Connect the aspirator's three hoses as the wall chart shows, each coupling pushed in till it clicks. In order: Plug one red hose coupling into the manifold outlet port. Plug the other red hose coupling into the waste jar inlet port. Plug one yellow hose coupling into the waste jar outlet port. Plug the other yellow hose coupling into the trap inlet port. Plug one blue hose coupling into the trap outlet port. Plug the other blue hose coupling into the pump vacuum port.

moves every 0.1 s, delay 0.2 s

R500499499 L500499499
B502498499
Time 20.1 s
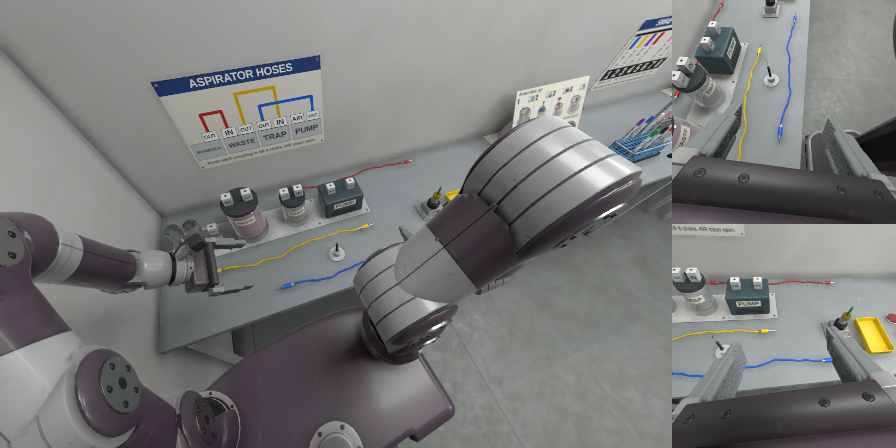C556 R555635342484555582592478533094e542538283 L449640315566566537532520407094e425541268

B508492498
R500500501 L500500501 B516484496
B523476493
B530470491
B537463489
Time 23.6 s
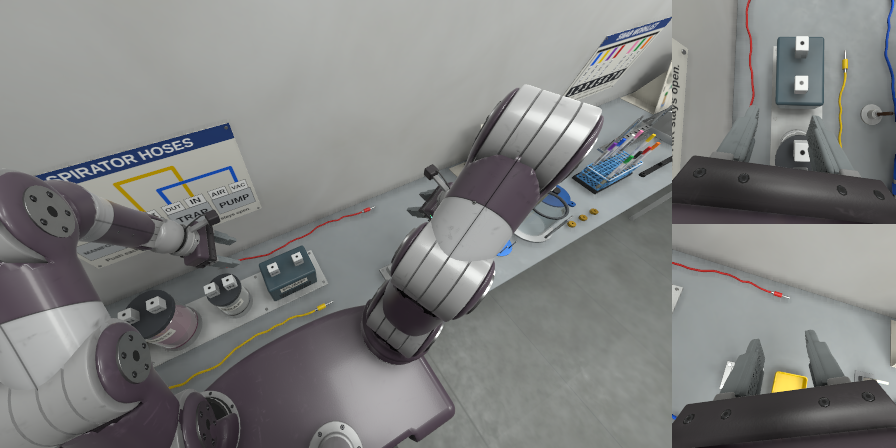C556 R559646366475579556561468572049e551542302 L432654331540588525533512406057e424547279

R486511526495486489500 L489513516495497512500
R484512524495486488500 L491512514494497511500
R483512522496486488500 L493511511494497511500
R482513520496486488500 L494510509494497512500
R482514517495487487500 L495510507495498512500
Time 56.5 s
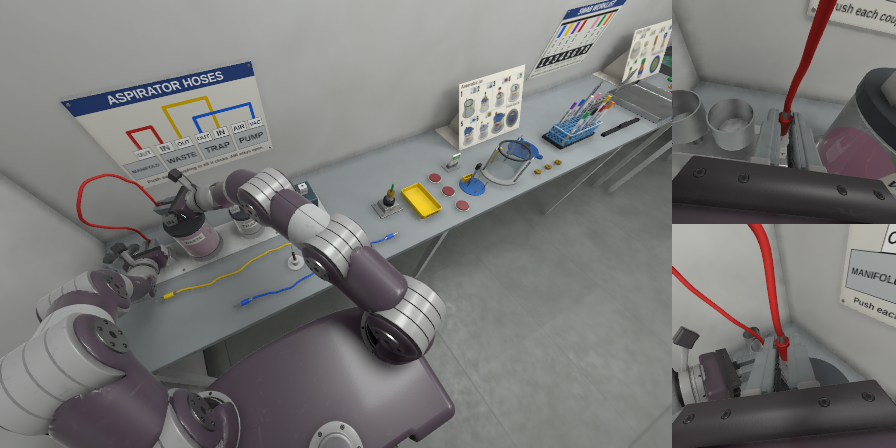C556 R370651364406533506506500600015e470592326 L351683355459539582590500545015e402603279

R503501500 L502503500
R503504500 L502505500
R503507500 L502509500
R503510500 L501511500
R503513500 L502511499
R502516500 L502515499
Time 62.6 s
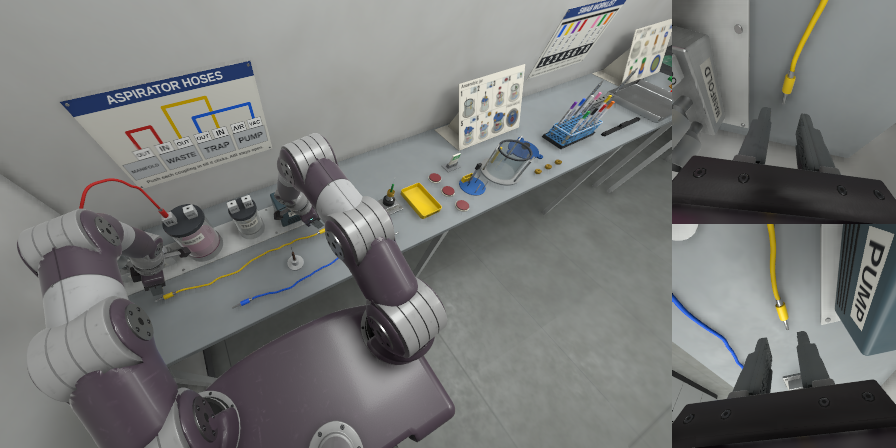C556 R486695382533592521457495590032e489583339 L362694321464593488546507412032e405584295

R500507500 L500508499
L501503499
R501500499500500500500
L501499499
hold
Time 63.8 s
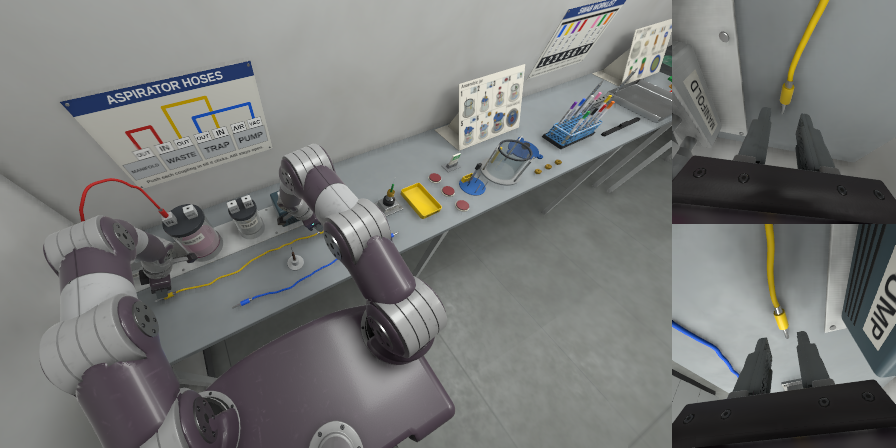C556 R487701384535591522456495590032e488589340 L362700321461591487544506410032e405590297

hold
R501504500500499500493 L501504500500500500493
R501511500500498500500 L502510500
R501518500500497500500 L502517501500499500500
R502522500501497500500 L502521501
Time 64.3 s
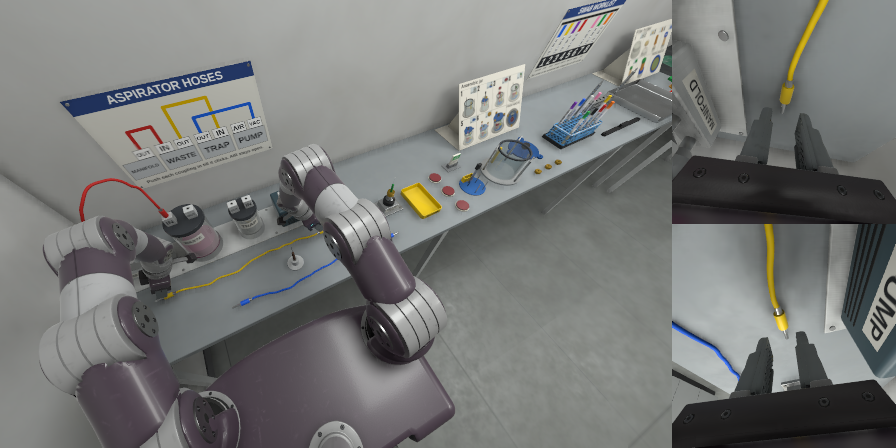C556 R486702384534591522455495589025e488590340 L362701321461591487544506410025e404590297

R502521500501497500500 L502520501
R501517499 L501516500
R500511499 L501511500
R500507499 L501507500
R500503500
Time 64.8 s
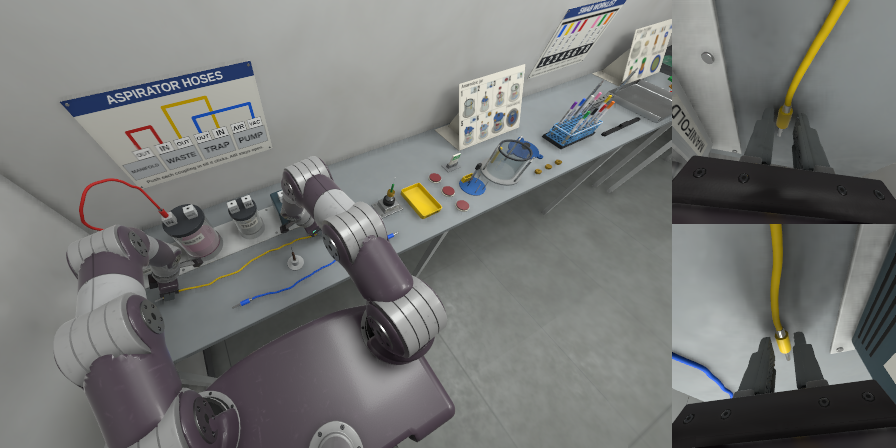C556 R487712384534591524451495587025e487599341 L362711322462591486545505411025e404600298

hold
hold
hold
R501502500500500501475 L501501499500500500475
hold
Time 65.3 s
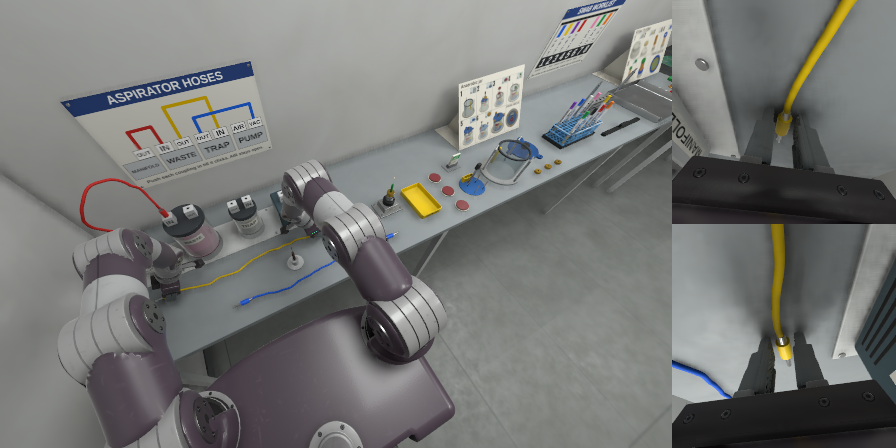C556 R487714384534591524451495587025e487601342 L362713322461591486545505411025e404602299

L499500502
hold
R500501501
hold
hold
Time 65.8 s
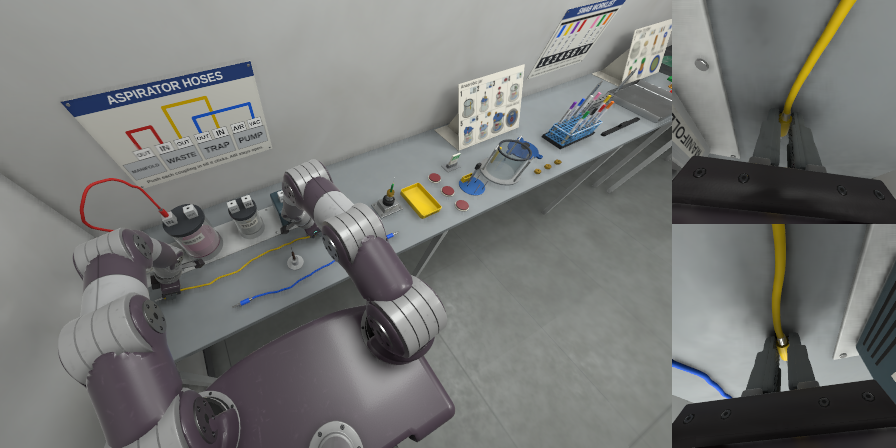C556 R486714384533591524451495587014e487601342 L362713322462591486545505411014e404602300

R501497500 L501496499
R501492500 L501491499
R502482498500501501500 L501482499501499499500
R502472496500502502500 L502473497502498498500
R502462493499505505500 L504463497505496496500
R502455491497508507500 L505456497507494494500
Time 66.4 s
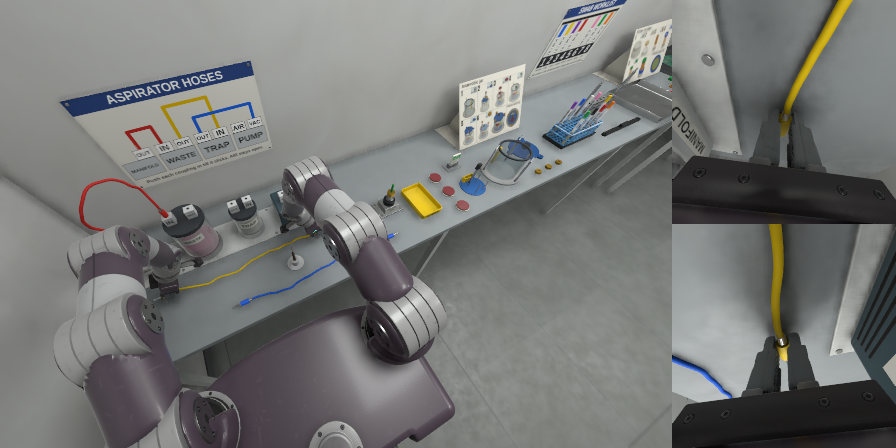C556 R487711384533591524452494587014e488597341 L363710321462592487545506411014e404598298

R502450491496511510500 L506451497509492492500
R502448490496513512500 L507450497511490490500
R499449490496513513500 L508451499513490488500
R494453490495512514500 L510454502513490488500
R487462491495510515500 L513461507513490489500
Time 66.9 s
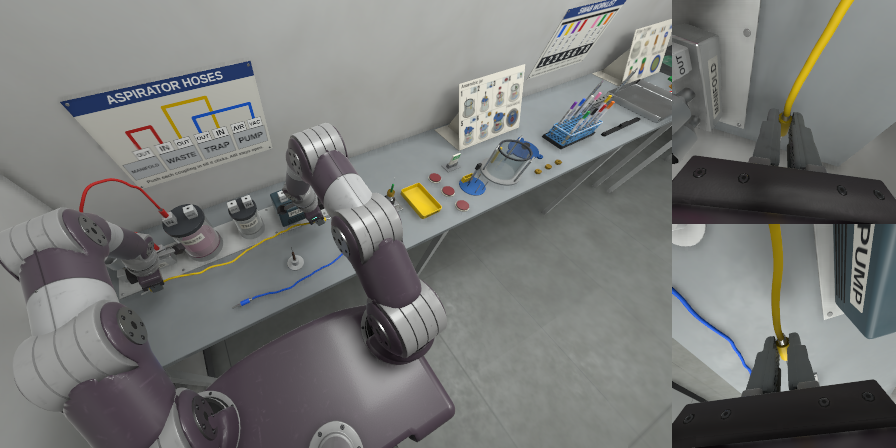C556 R487688380522596517466491594014e495574337 L365687321473596496556512418014e404575290

R481471493496509517500 L516468512514491489500
R474480494497508518500 L520475517515492489500
R470485495498507519500 L522479520515492489500
R468487495498506520500 L523481521515492489500
R467487495499506520500 L522481521515492489500
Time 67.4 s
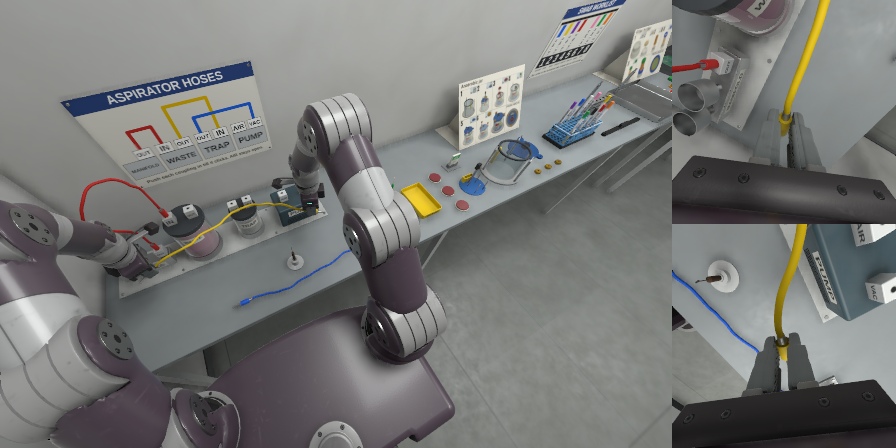C556 R479670377497600509486491599014e502559331 L372669325491598517571519433014e406560281

R467486495499506520500 L522481521516491489500
R468487495499505520500 L522481521516491489500e503493494
R470488496499505520500 L520482520516492490500e502493496
R472490496500505520500e501501501 L519484520516492490500e504497496
R474491497501505520500 L518485520516492491500
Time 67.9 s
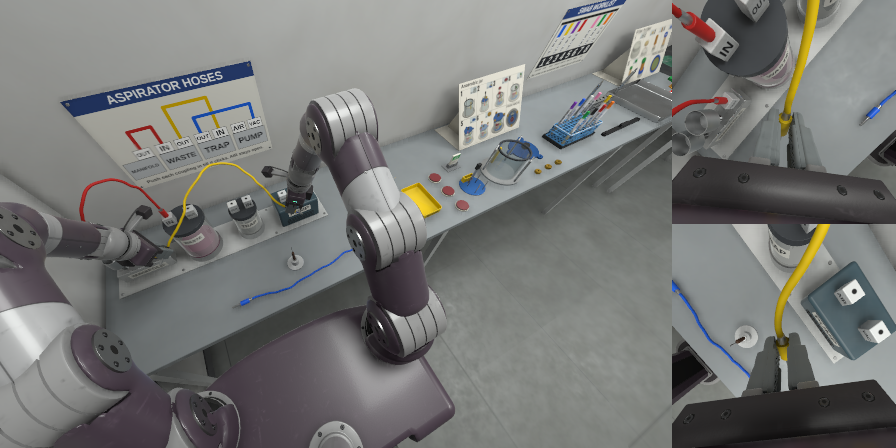C556 R462664374466594509501491600014e504557329 L383660336504591542585519450014e409555277

R476491497502505519500 L518485520517492491500
R477491498502505519500 L517485519517492492500
R477492497502505519500 L516486519516491492500
R477492498503505519500 L516486519516491492500
R478492498503506519500 L515486518516491492500
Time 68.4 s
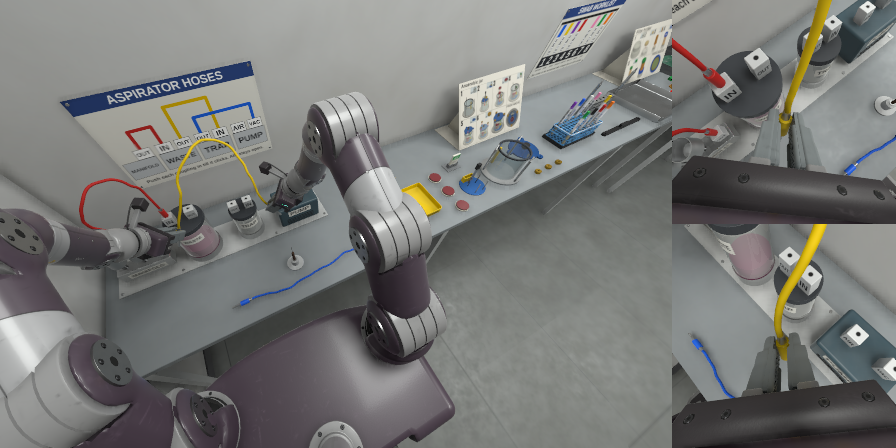C556 R448660372438577514513492599014e504558329 L392653346510575566594516468014e412555275

R477491498502506520500 L515486517516492492500
R476492497502506519500 L515485517516492492500
R477492497502505517500 L513486515514493492500
R479492498501505514500 L510488512512494493500
R484494498501504511500 L508491508509496495500
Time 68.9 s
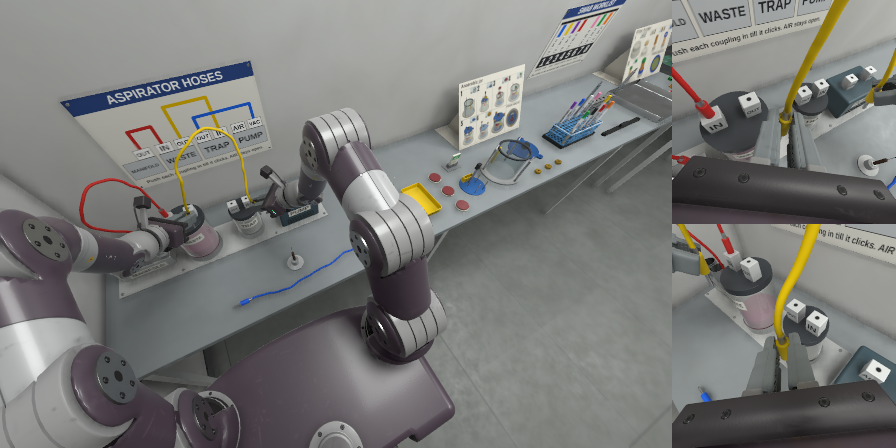C556 R436656371418553523525496597014e501565329 L400646356507552585599507487014e416558276

R489496498501503507500 L506494505506498497500
R495497498 L503496502503499498500
hold
R501499499500500501500
hold
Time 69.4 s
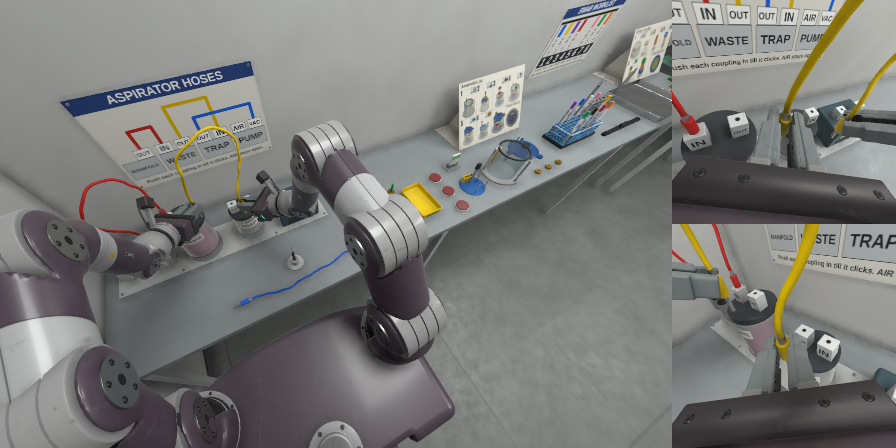C556 R428654371413539529531499595014e497569329 L403642360505539592600500494014e418560277

hold
hold
hold
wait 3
R499497504 L496497502
R498495511 L490495505
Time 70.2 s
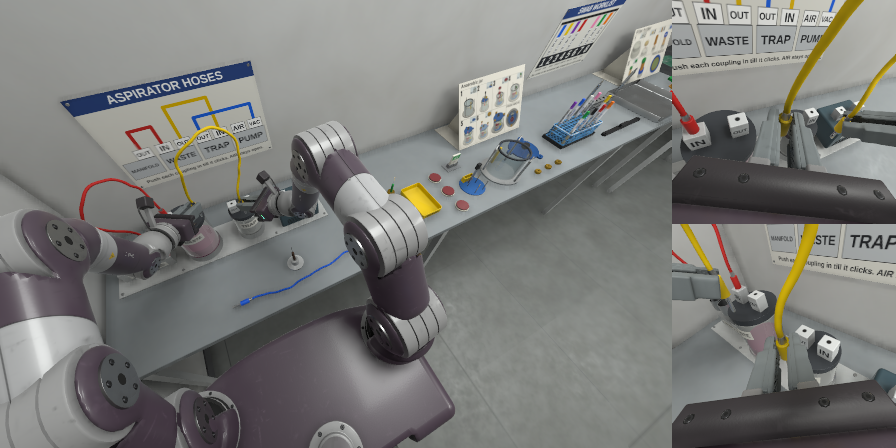C556 R428654371412538529531499595014e497569329 L403642360505539592600500494015e418560277

R496492521500500499500 L481493510
R494491529 L474492515
R494494532499500499500 L471495516
R494500531 L472500515
R496506526500501500500 L477506512
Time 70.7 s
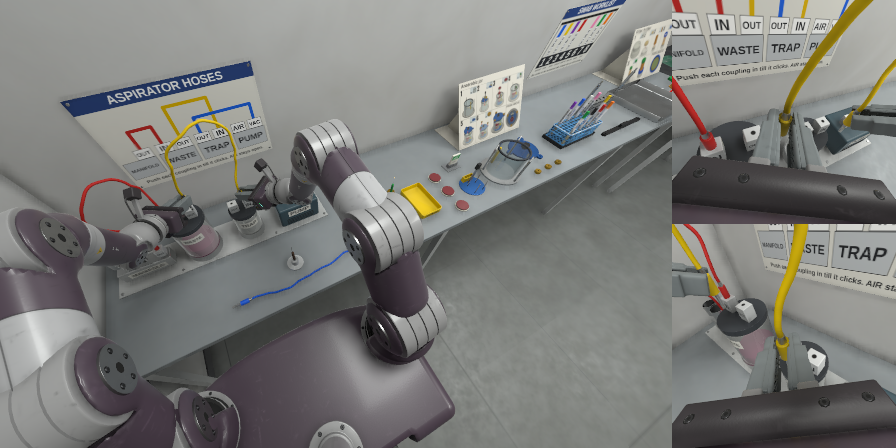C556 R426651381412539528531500595014e497570331 L394640366506540592600500494015e415561279

R497510520500501500500 L482510509500500501500
R499509514 L488509506
R500506508 L493506503
R500502503 L497502501
R501500500
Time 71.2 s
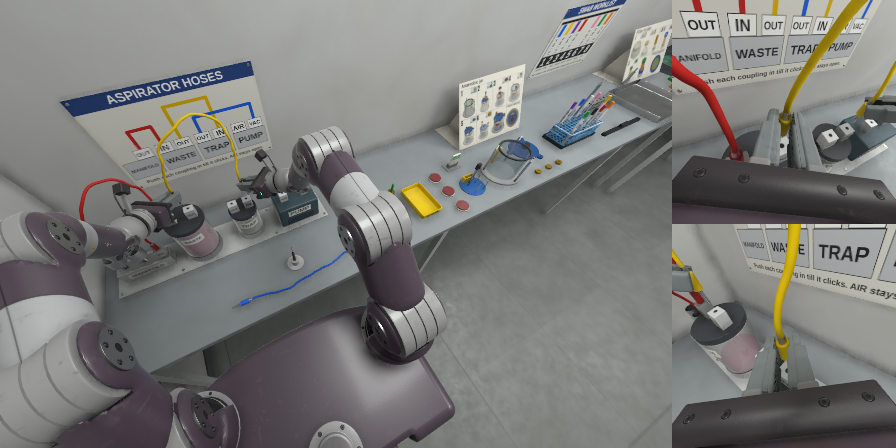C556 R424655392413540528531500595014e497578337 L384644372506540592600500494015e408568282

hold
hold
hold
L501499499
hold
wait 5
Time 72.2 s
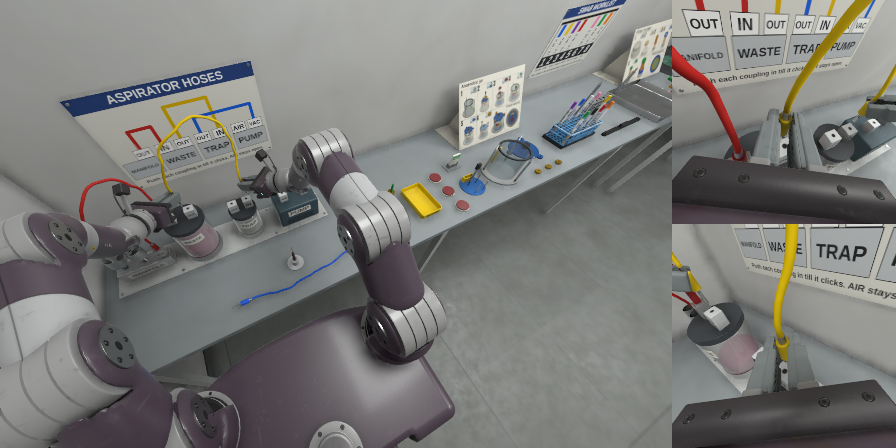C556 R424656393413540529531500595014e497579338 L383644372505540592600500494015e407569283

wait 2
R500500497 L504500499
R499502495 L506501499
R498503494 L508502500
R498505494 L508504500
R499506496 L506506499
R500507498 L503507499
R501507498 L501507499
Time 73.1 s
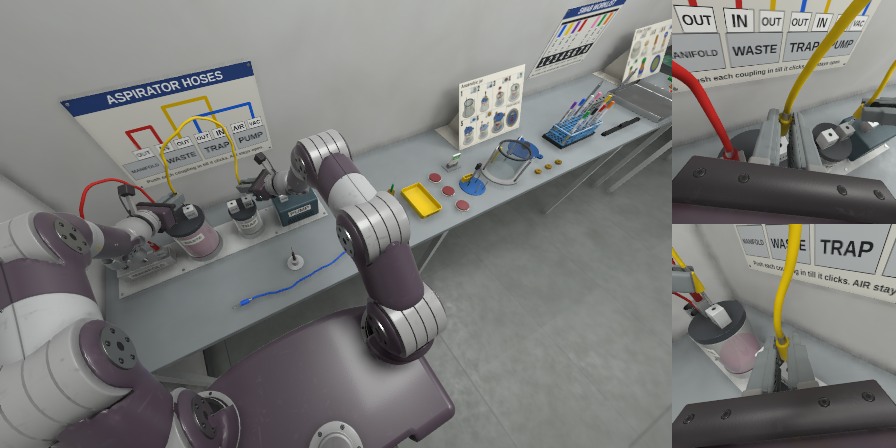C556 R423658391413540529531500595014e496580338 L386645372505540592600500494015e408569284

R501507498 L500507499
R501507499 L501506499
R500505499 L501504499
hold
hold
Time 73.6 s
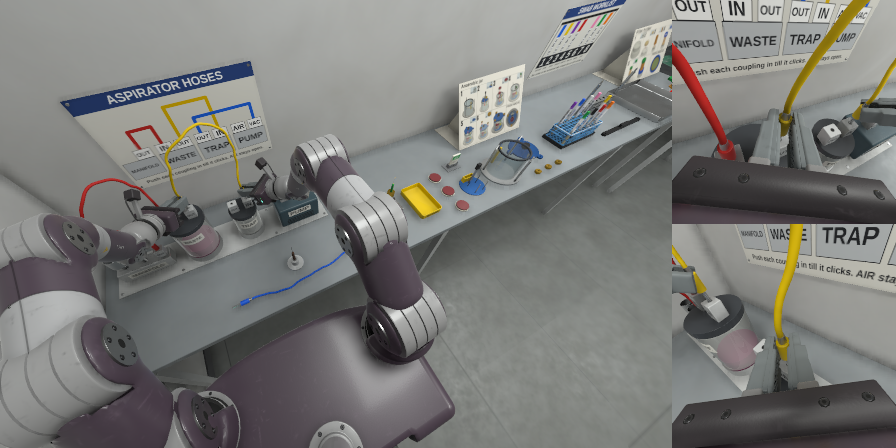C556 R423662391413540529532500595014e495583338 L386649372505540592600500494015e408572285

L501501499499500499500
hold
hold
hold
R500503499 L501503499
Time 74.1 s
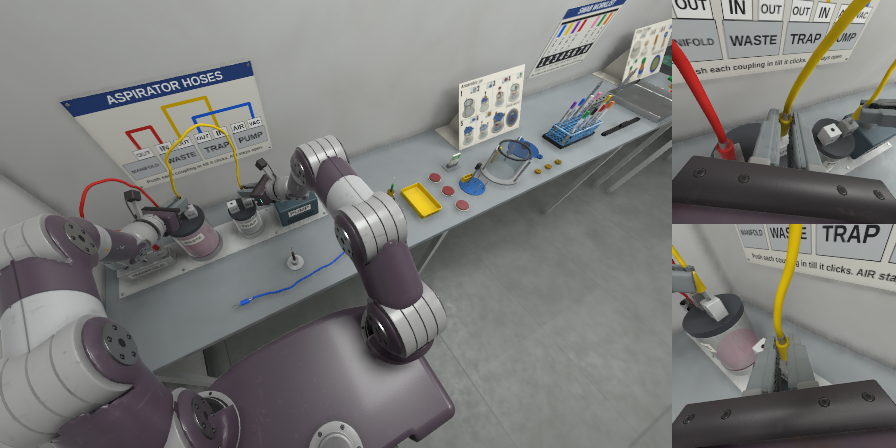C556 R422662391413539529532500595014e495583339 L386650372505540592600500494015e407572285

R500505499 L501505499
R500508499 L501509499
R500512499 L501512499
R500513499 L501513500
R500513499 L501515499
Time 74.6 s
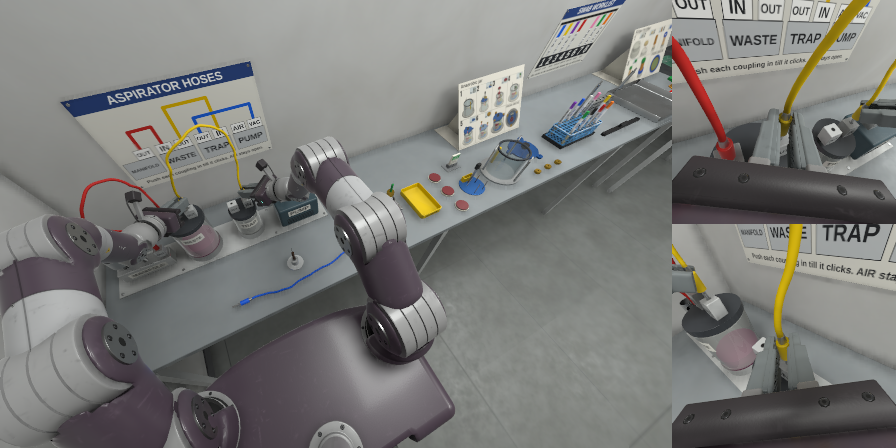C556 R422663391413539529532500595014e494585340 L386651373505539592600500494015e407574286

R500517499 L501518499
R500520500 L501521499
R500517500 L502520499
R500514499 L502514499
L502515499
